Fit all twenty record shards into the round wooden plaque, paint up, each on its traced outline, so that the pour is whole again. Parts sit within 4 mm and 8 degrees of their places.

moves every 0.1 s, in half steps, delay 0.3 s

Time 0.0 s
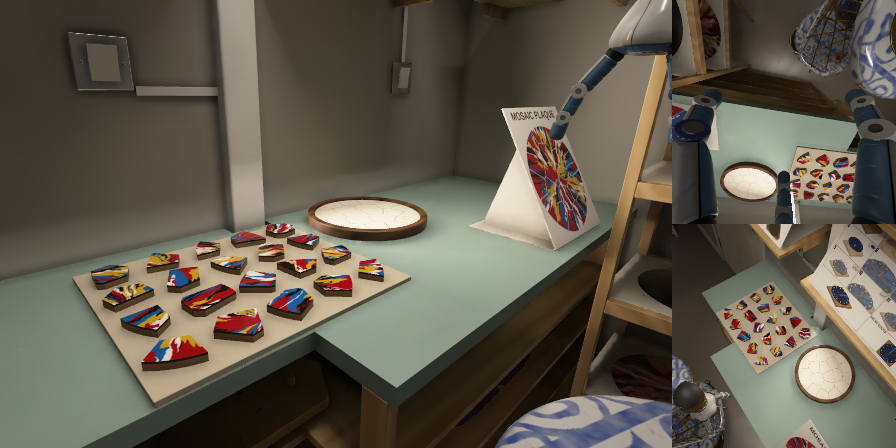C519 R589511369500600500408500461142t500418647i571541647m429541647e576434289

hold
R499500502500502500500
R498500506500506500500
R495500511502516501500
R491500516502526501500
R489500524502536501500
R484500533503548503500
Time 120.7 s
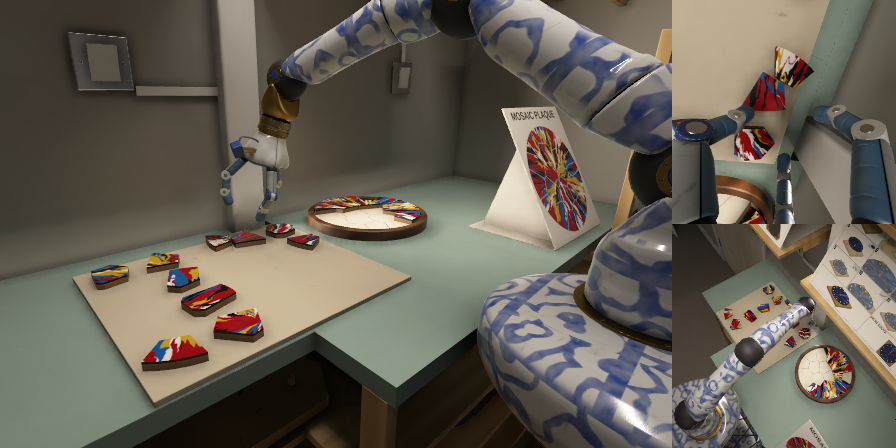C519 R455555435469595498448485584079t500452646i541524647m459524646e543471398

R452522464
R463528469500502503500
R476530479
R487518490
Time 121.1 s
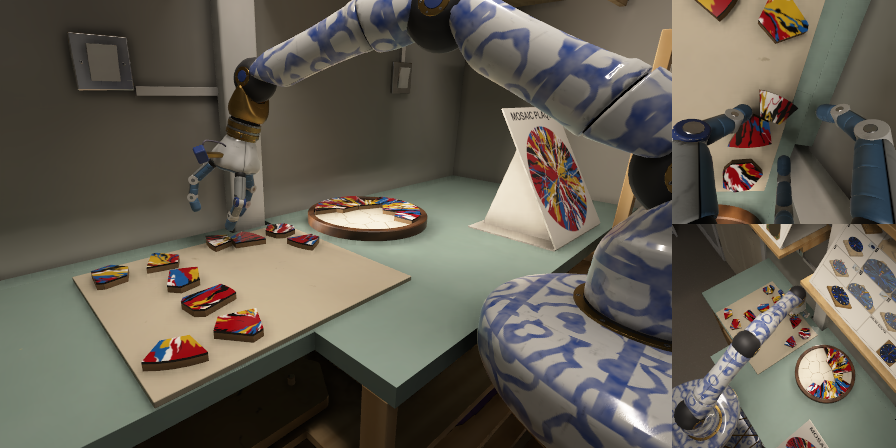C519 R444558426470595498449485585082t500451646i542525647m458524646e534477393

R495506496500500500500
hold
R502498501
R502500501
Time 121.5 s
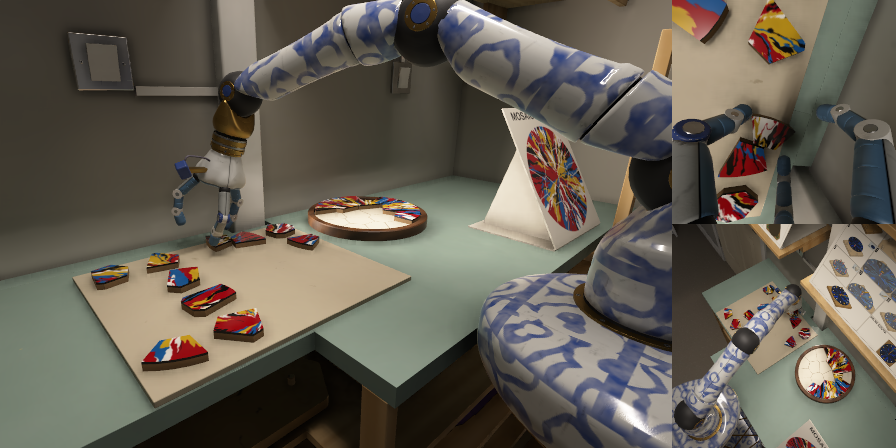C519 R440562423469595499450485585082t500451646i542525647m458524646e532480392

R500508500
R500516500
R500518500
R503514500
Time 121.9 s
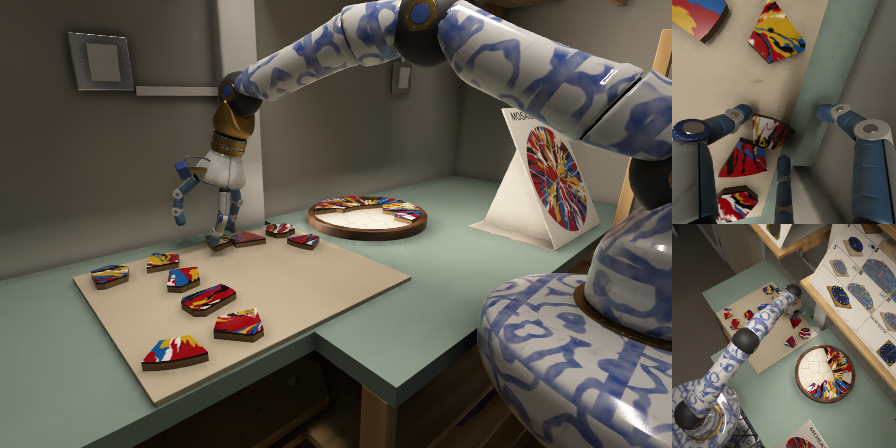C519 R440563423469595499450485585082t500451646i542525647m458524646e532480392

hold
R500500500
hold
hold
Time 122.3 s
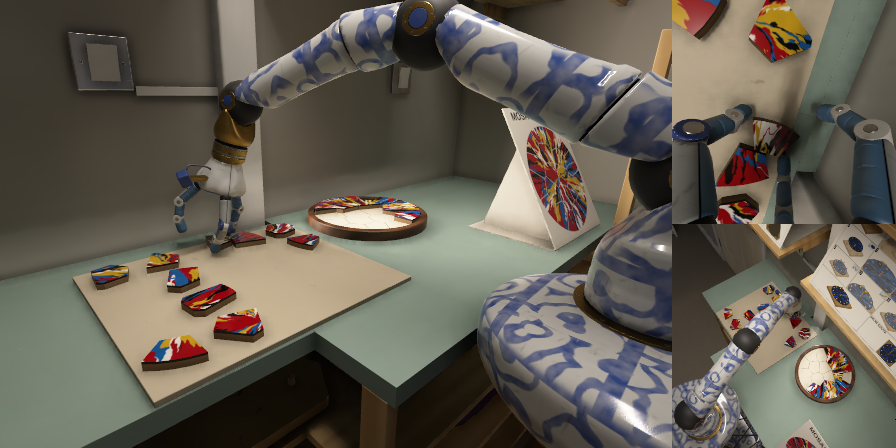C519 R440566423469595499450485585082t500451646i542525647m458524646e531481393

hold
hold
hold
R500500497
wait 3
R502502501t500506500i495497500m505497500
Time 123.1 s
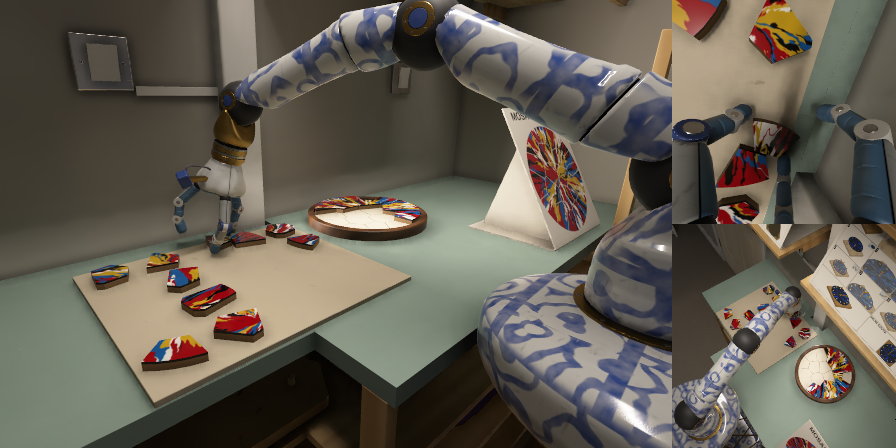C519 R440566422469595499450485585082t500451646i542525647m458524646e531481392

R500504500t500511500i490494500m510494500
R500502500t500512500i490494500m510494500
Rt500503500i497498500m503498500
Rt500502499i498499499m503497499
Rt500503499i497498499m506494499
Rt500504499
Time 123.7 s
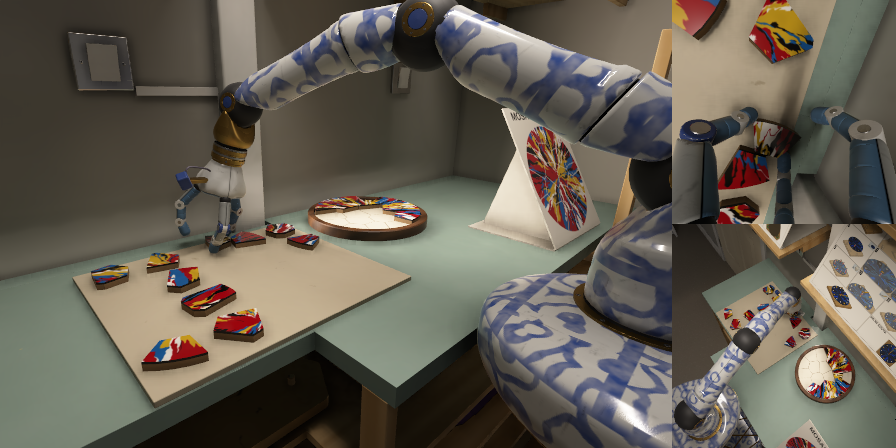C519 R440566422469595499450485585065t500459647i534520647m464522647e531482393

Rt500507499i495497499m507493498
Rt500508499
R500498500
R500484500t500507499
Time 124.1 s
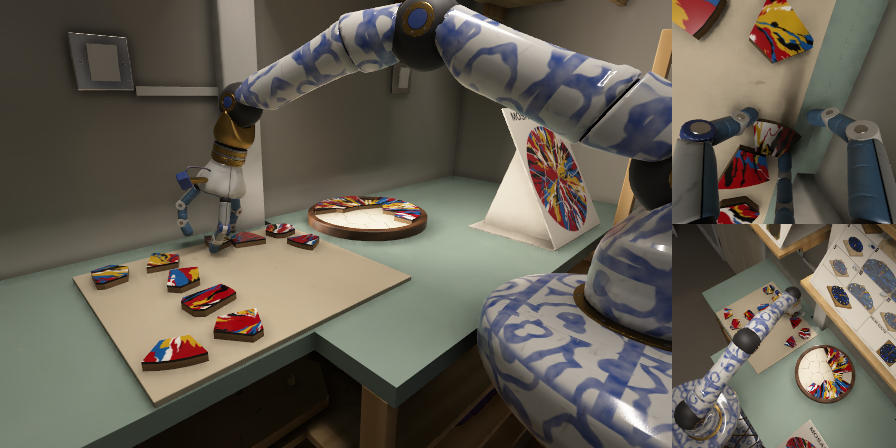C519 R440566423469595499450485585063t500458646i531518646m465522647e531482393

R501472498
R507478498500506500500
R512490494500514500500m506491499
R526494485500528500500
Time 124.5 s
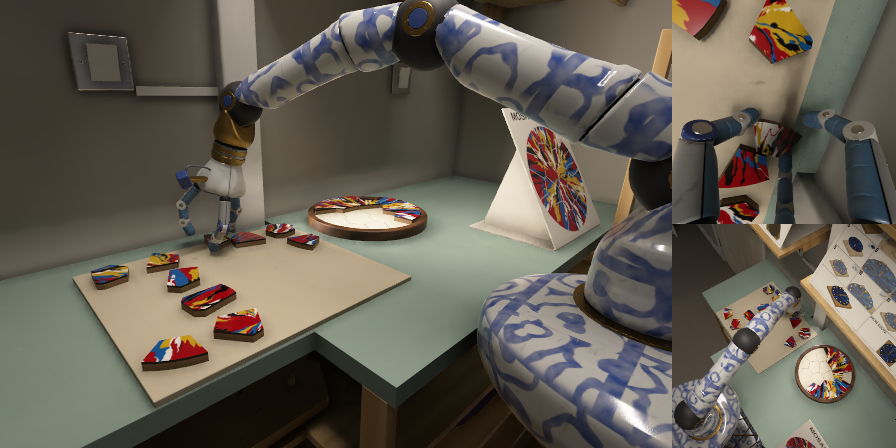C519 R440564423469595499450485585060t500460647i528516645m465522646e532480392

R543494477500544500500
R554494468500558500500
R560498468501566498500
R559500469500564497500
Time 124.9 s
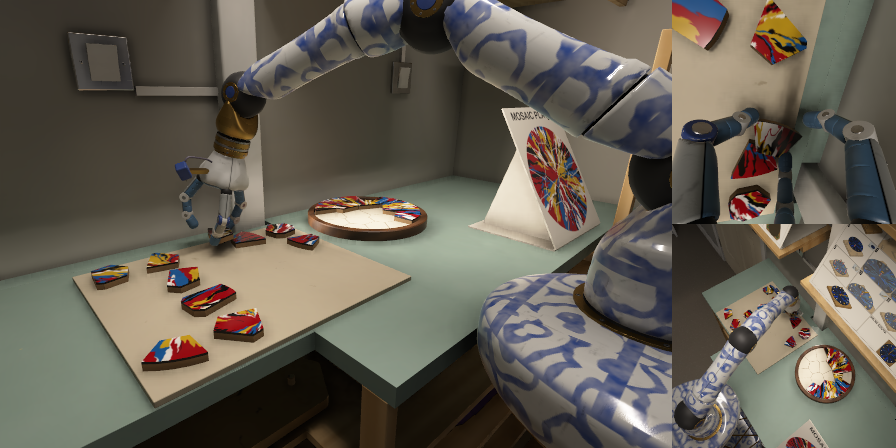C519 R445562420469595504465485592060t500460647i528516645m465522647e535470387

R555500471498558499500
R543502477501548498500
R528506483501534498500
R514514491500516497500
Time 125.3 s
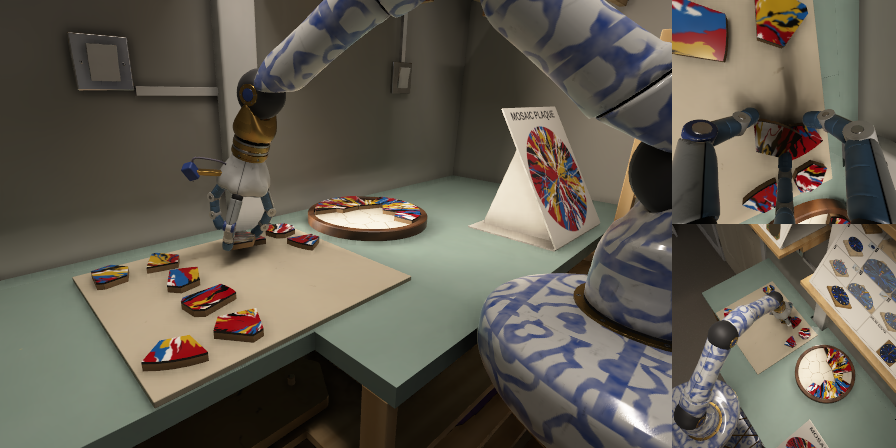C519 R457562414474595517511485598060t500460647i528516645m465522647e538459372

R504520498500504497500m505491498
R502518501
R500512500
R500506500
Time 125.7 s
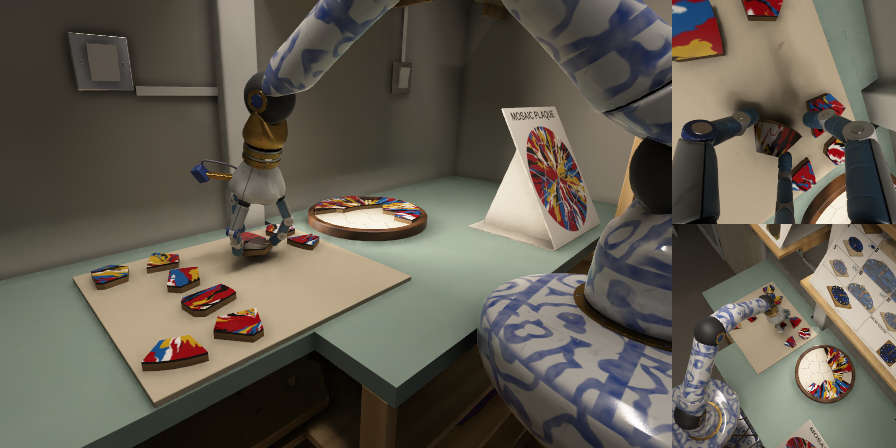C519 R463564411479595522531485594060t500460647i528516645m465522647e537458367

R500502500
hold
hold
Rt500505499m504494499
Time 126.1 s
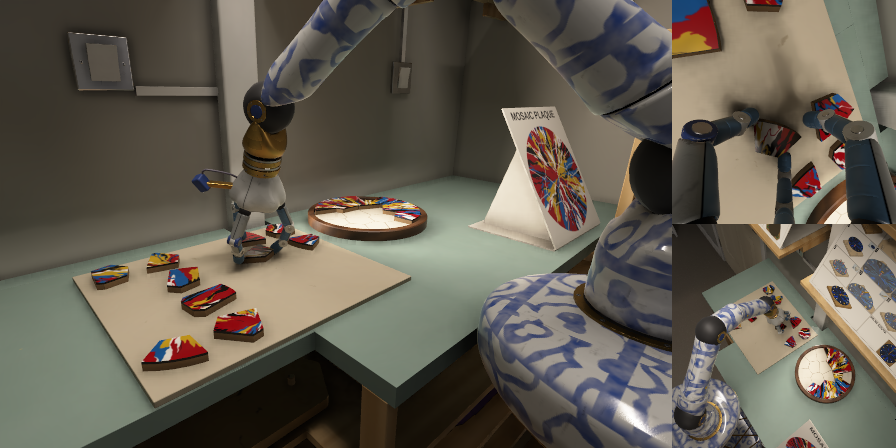C519 R463566411479595523531485594061t500459647i528516645m464522647e536459367

Rt500502500m501498500
Rt500499500i501500500m499500500
Rt500498500i501501500m499500500
Rt500498500i502501500m499501500
Rt500498500i503502500m498501500
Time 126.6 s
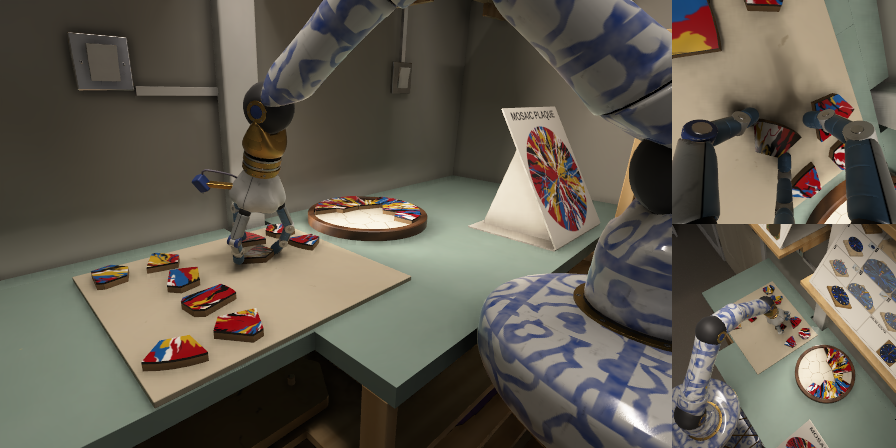C519 R463566411479595523531485594062t500459647i528516645m463522647e536459367

Rt500495500i507504501m495503500
Rt500495500i510506501m495502500
Rt500497500i509505501m497501500
Rm500499500
R500496500
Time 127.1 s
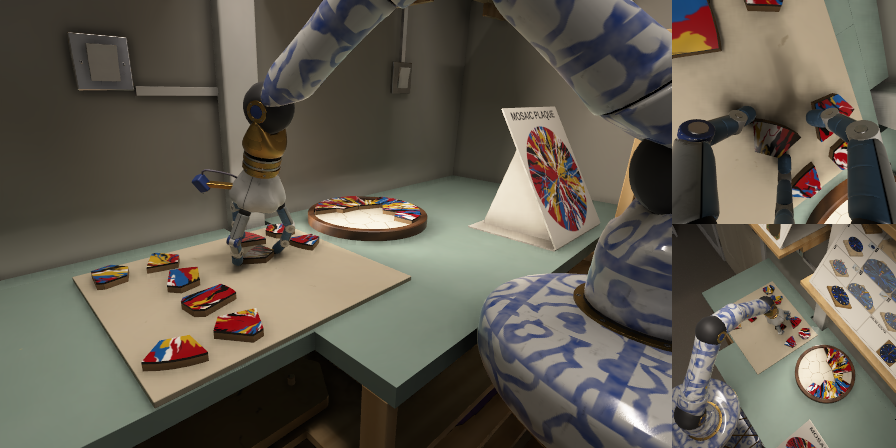C519 R463566411479595523531485594074t500453647i535520646m459525647e536459367

R500484500
R500474500
R500480500
R500492500
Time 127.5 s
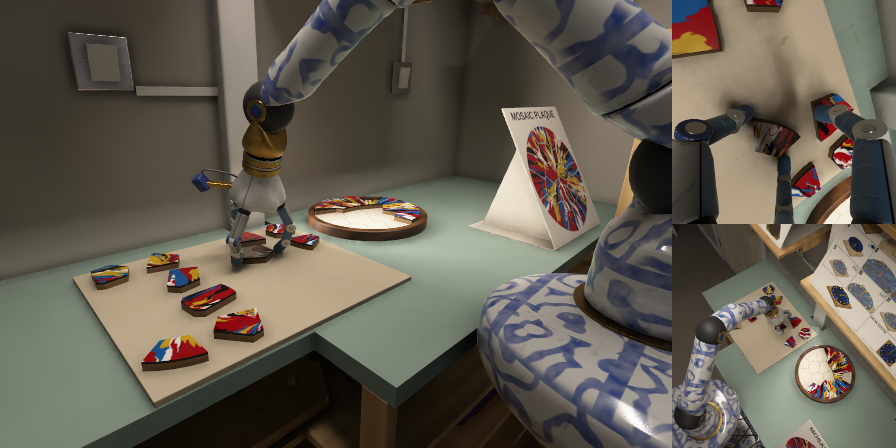C519 R463565411479595523531485594078t500453647i540523646m458524647e536459367

hold
hold
R503500500496500499500t500505500i496498501m505497500
R503500500488498499500m509495500
R501498498483498500500t500505500i496497500m504497500
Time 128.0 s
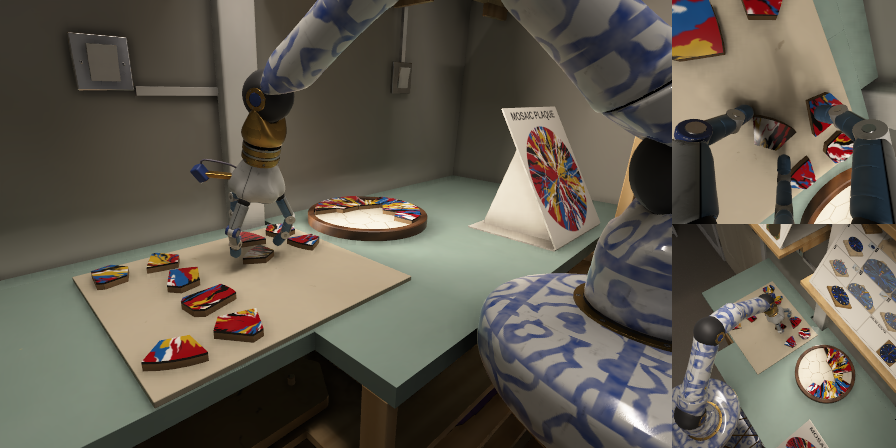C519 R463562411479595523531485594078t500453647i540523646m459524647e537458367

R502498497478498499500t500505500i495497500m505497500
R505498496475498496500t500502500i499499500m501499500
R504498498472496497500t500504499i495497499m506497499
R502498497472496497500t500503500i498499500m502499500
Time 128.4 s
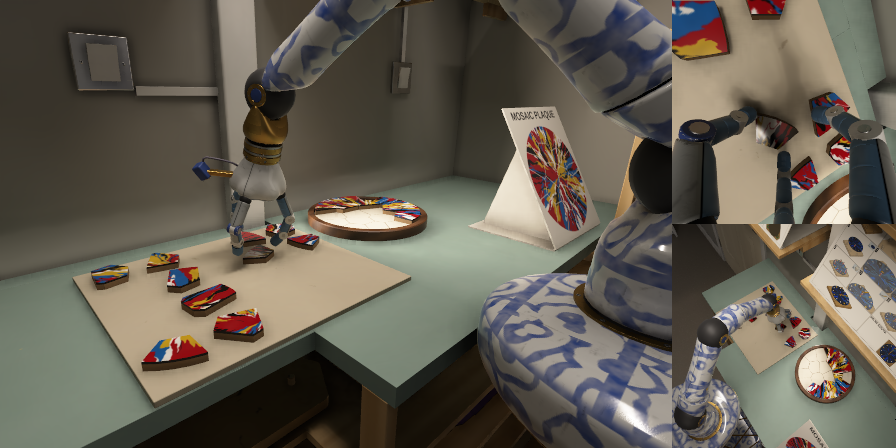C519 R463562411480597513530493595067t500458647i537521647m465520647e539458373

R504500498472498497500t500504499i495498499m504498499
R504500498472498497500t500501500i499500500m499501500
R505498496471496498500
R502498497473496499500i501500500
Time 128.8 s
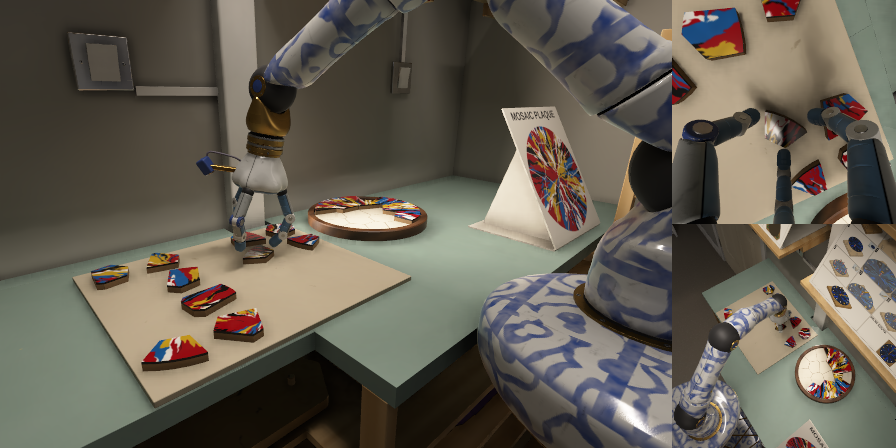C519 R464562409483598493528511595059t500462647i533519646m468518647e540462382

R504500498474498498500m499500500
R504500498474498498500
R502500497477496497500
R502502497481498498500
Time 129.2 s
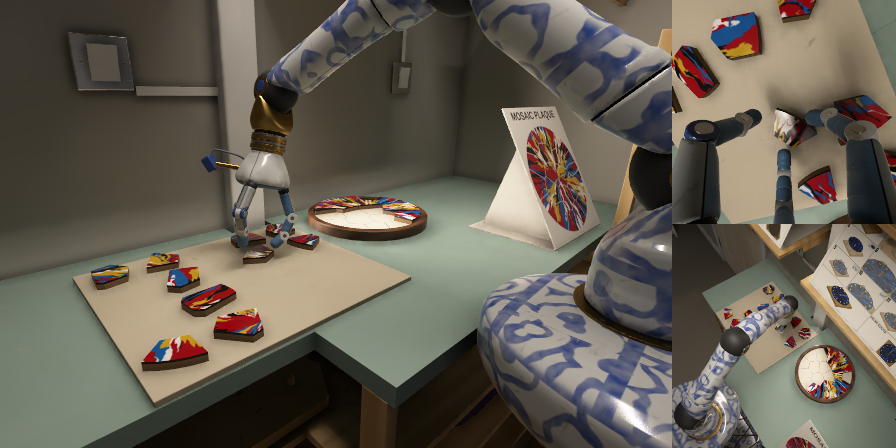C519 R465562408485595473526530592058t500463646i532518646m468519646e539468390

R502502497486500499500
hold
hold
R502510501
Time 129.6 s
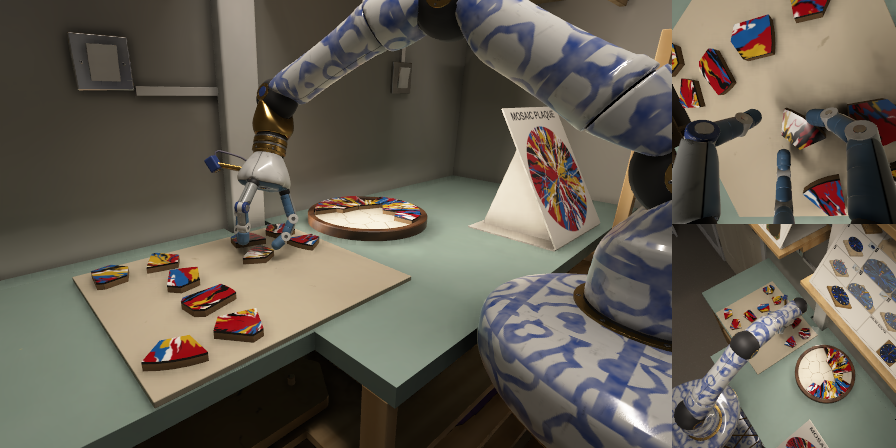C519 R466562407487590458525544586058t500463646i532518646m467519646e539473395

R502518504
R500518503
R500514500
hold
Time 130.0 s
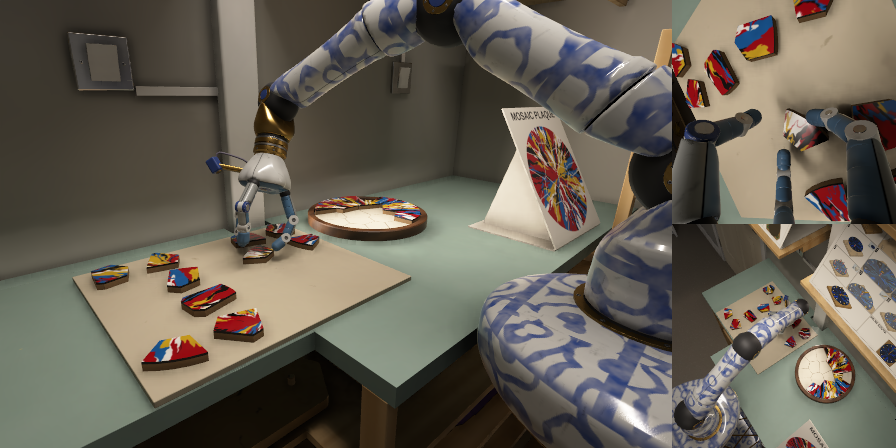C519 R466563407487589456525545585058t500463646i532518646m467519646e539475396

hold
hold
R500500500t500505500i496498500m505498500
R500502500t500511500i491495500m510495500
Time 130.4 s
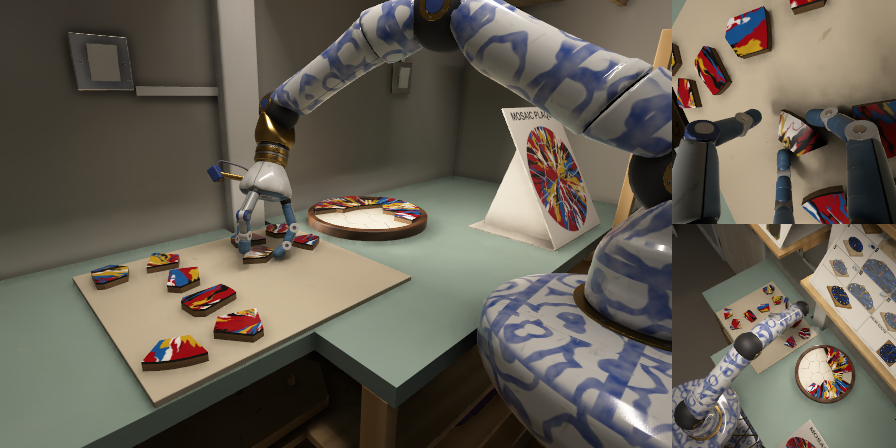C519 R466566407487589456525545586058t500463646i532518646m467519646e538475396

Rt500511500i490494500m510494500
Rt500510500i491495500m509494500
Rt500500499i497499498m503499498
Rt500500499i495498497m506498497
hold
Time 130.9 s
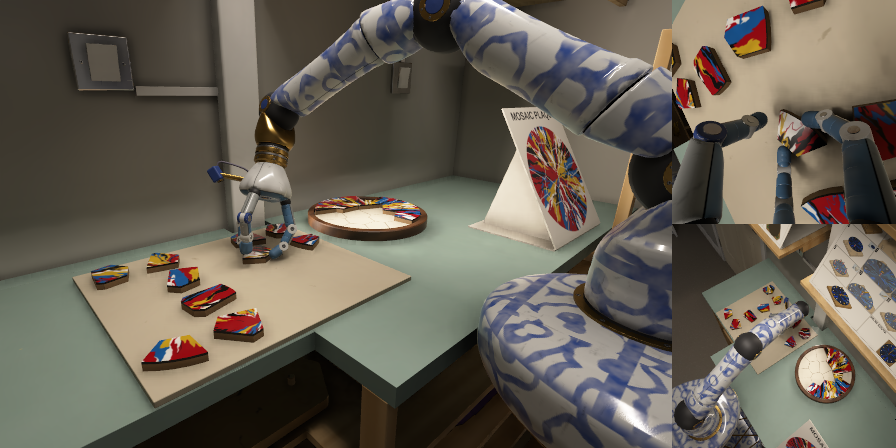C519 R466566407487589457525545586042t500473646i527514647m473514647e538476396

hold
hold
R500498500
R500484500
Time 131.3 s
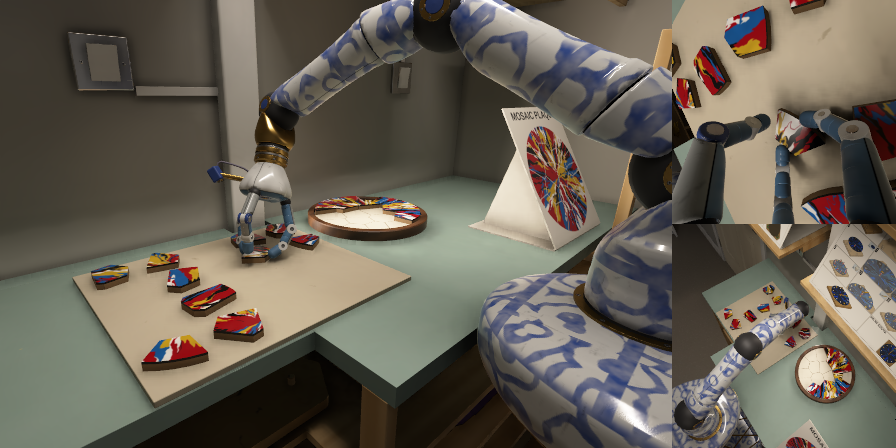C519 R466566407487589457525545586040t500474645i527513646m474513646e538476396

R502470501
R506472509498504499500
R511478521498508499500
R526478542500518500500
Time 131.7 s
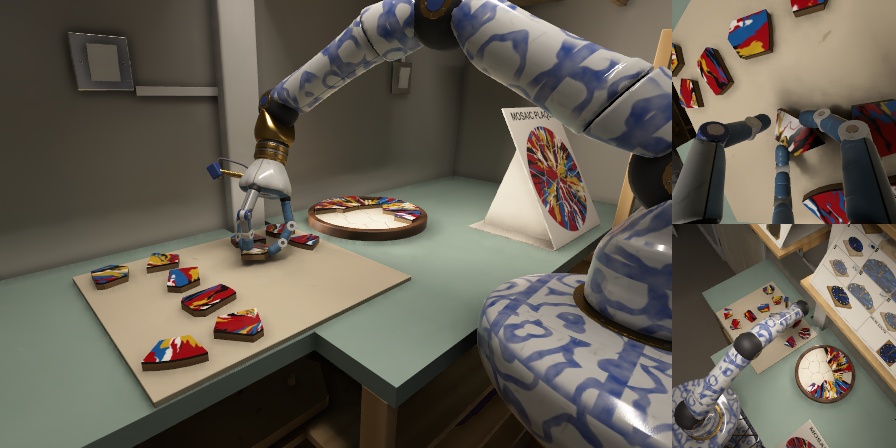C519 R466563407487589457525545586040t500474645i527513646m474513646e539474396

R540478563500528500500
R551484581500536500500
R557490596500542500500e550484530
R559494600500544500500
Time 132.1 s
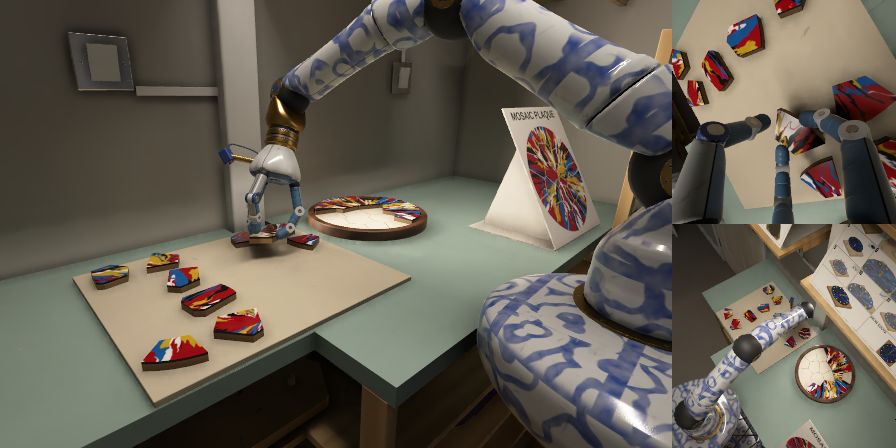C519 R471558416481589458537546581040t500474645i527513646m474513646e544470398

R561498602500544500500
R559500600500544500500
R559500600501544498500
R559500600501546498500
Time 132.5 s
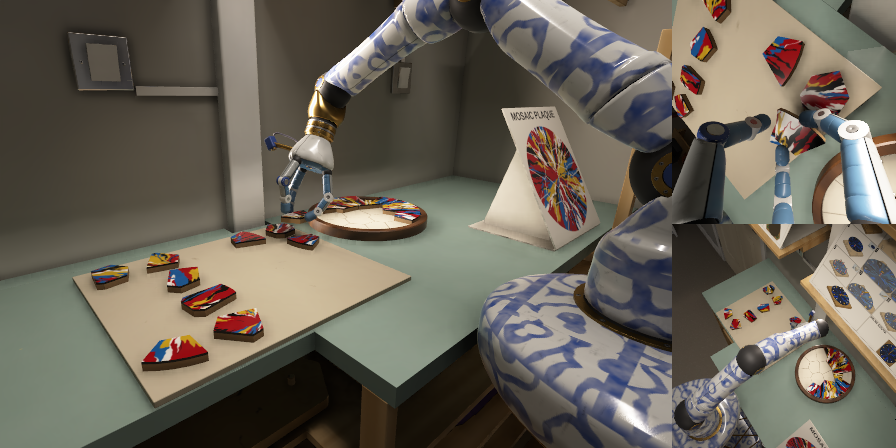C519 R484556438469589466561546564040t500474645i527513646m474513646e554468404

R561500599500546500500
R559500600502544501500
R559500600502544501500
R559500600500544500500
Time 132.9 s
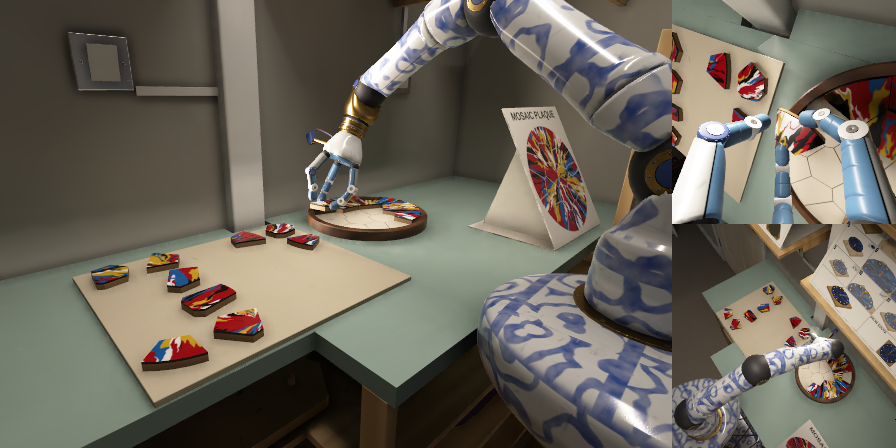C519 R497556461460589479580546539040t500474645i527513646m474513646e561469410

R558502599501544498500
R553506593503542500500
R547506583502538501500
R539508565500530500500
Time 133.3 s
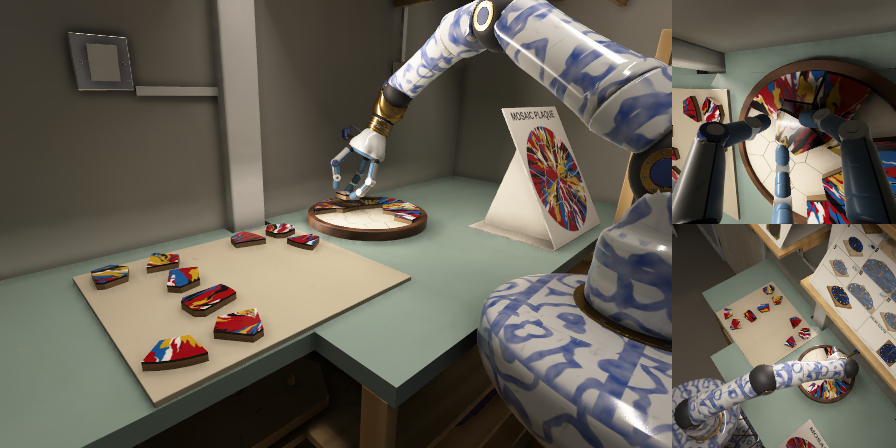C519 R510557484455589493589545511040t500474645i527513646m474513646e566475416

R526510545501522498500
R512506524503512500500
hold
hold
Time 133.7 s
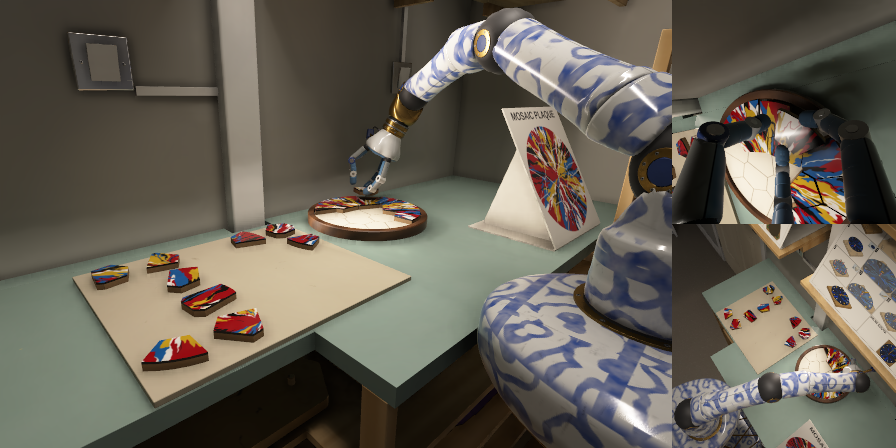C519 R518558500455589504589545490040t500474645i527513646m474513646e569482421

hold
hold
R500504497500498500500
R500508497500496500500
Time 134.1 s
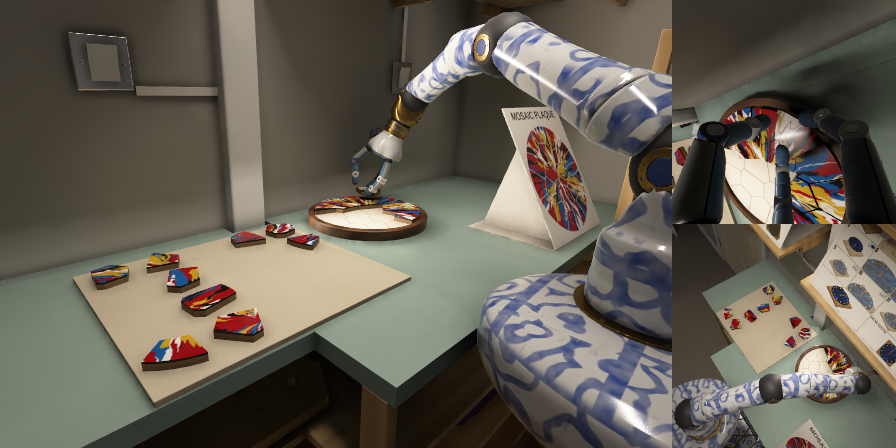C519 R519559501455589505588545488040t500474645i527513646m474513646e569482421

R500510497
R500508497
R500504497
R499500494
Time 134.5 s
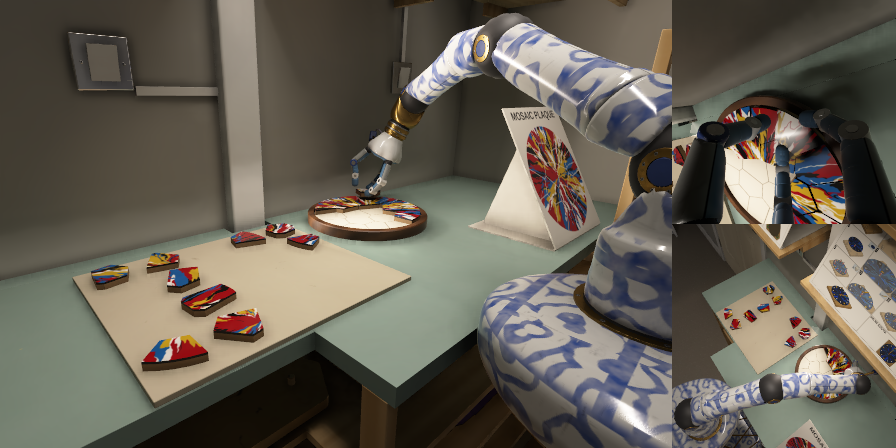C519 R518560500455589505589545490040t500474645i527513646m474513646e569483422

R500498490
R500498487
R499500494
R500500500
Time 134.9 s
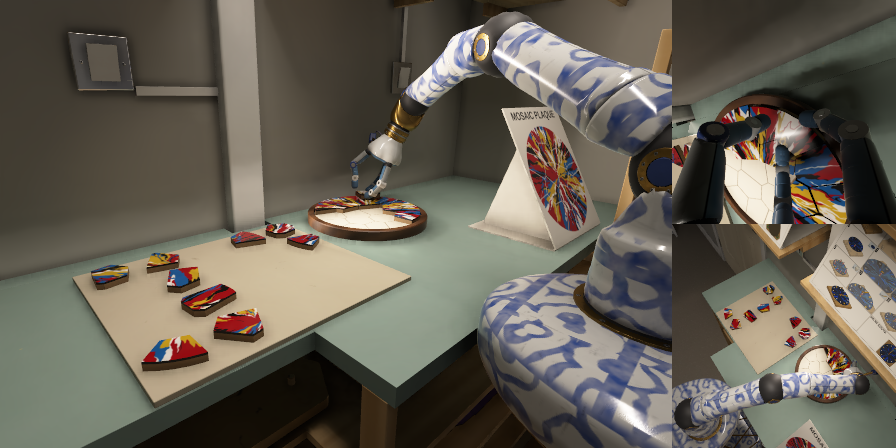C519 R518561499455589505589545490040t500474645i527513646m474513646e569481421

hold
hold
hold
Rt500498500i496501499m504500499
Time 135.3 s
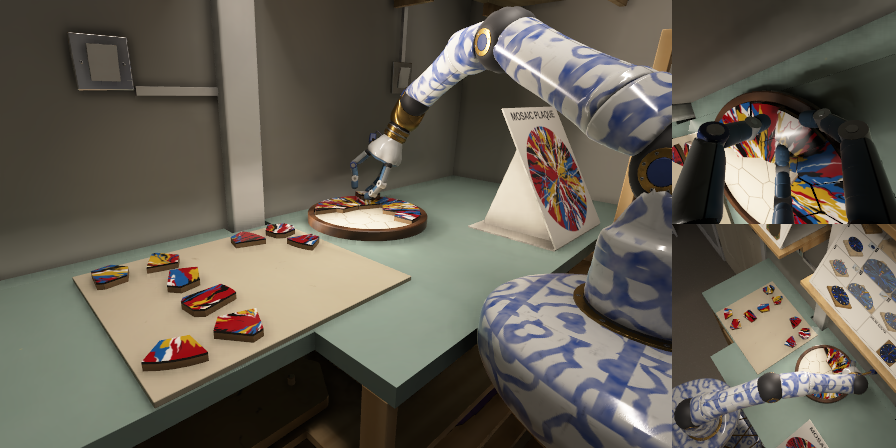C519 R518561498455589505589545490040t500474645i527513646m474513646e569480420

R500498500t500494501i500503500m499503500
Rt500491501i504505501m496505501
Rt500492501m495505501
Ri504504500m496504500
Ri502502500m498502500
hold
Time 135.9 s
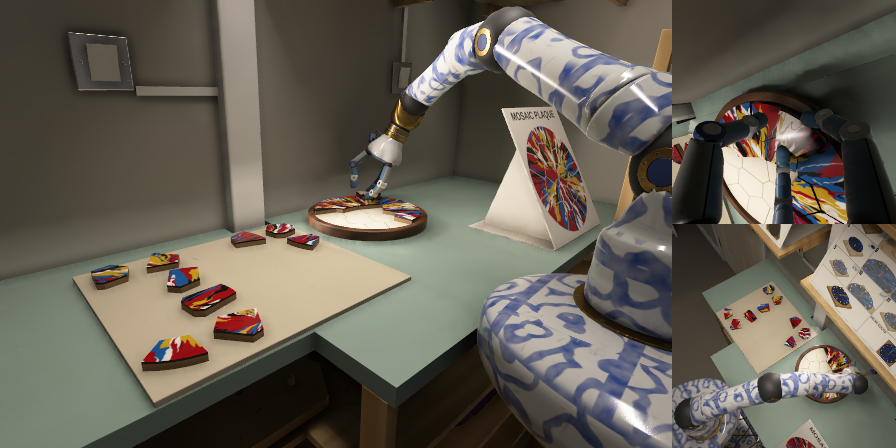C519 R518561498455589505589545490049t500467646i529516646m472516647e569480420

R500498500
R500488500
R500474500
R500478500
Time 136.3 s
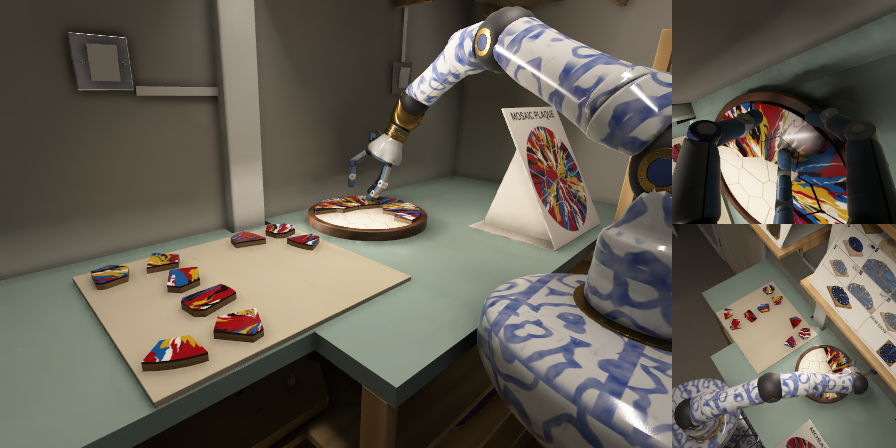C519 R518561498455589505589545490056t500464647i531518646m469518647e569480420

hold
hold
hold
hold
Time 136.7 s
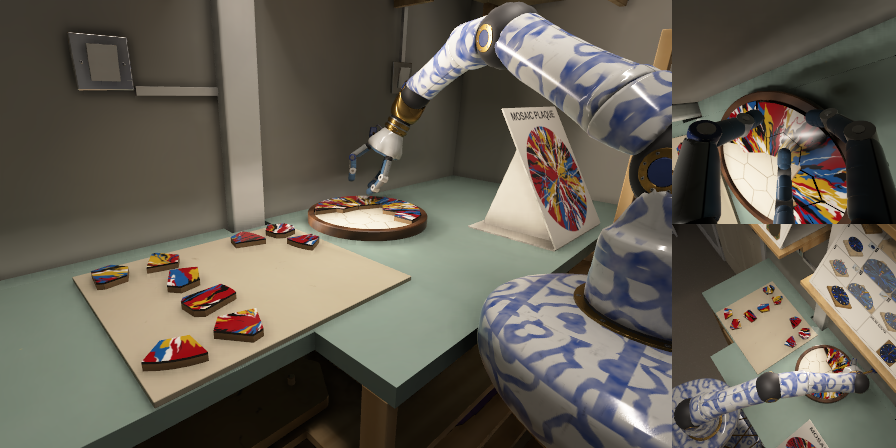C519 R518557498455589505589545490056t500464647i531518646m469518647e569479420

B500506500
B500517500
R498498496501500498500 B500529500
B500538500
B499542500
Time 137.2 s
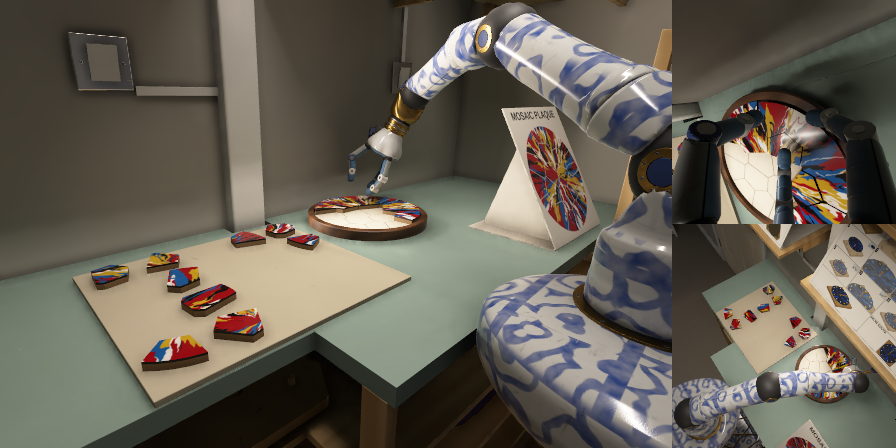C519 R516557496455589504588545490056t500464647i531518646m469518647e566479417

B499542500
B500539500
B500530500
B500518500
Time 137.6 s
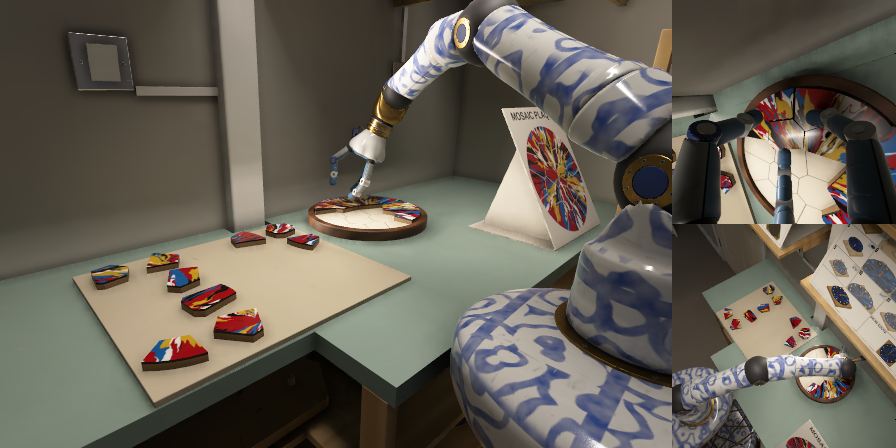C519 R503557483455589505589545490056t500464647i531518646m469518647e554479405

hold
hold
hold
hold
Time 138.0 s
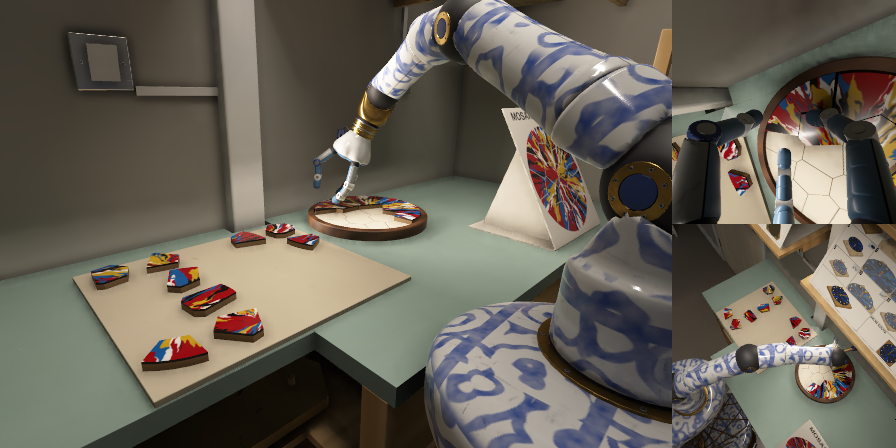C519 R497557477455589505589545490056t500464647i531518646m469518647e547479399

hold
hold
R483490482507494498500t500498500i502501500m498501500
R465480461514490495500t500495500i504502500m495502500
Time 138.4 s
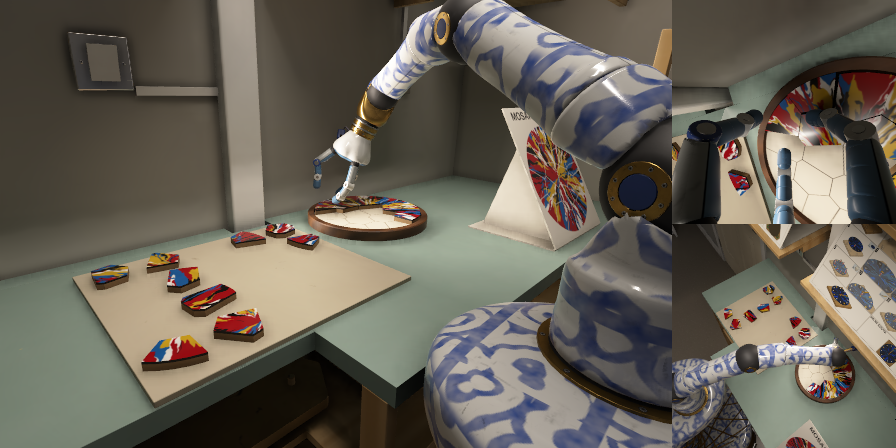C519 R497557477455589505589545490056t500464647i531518646m469518647e547479399

R445476440520484493500t500495500i504502500
R431482425526478489500
R423490416528476486500
R418494413529474485500
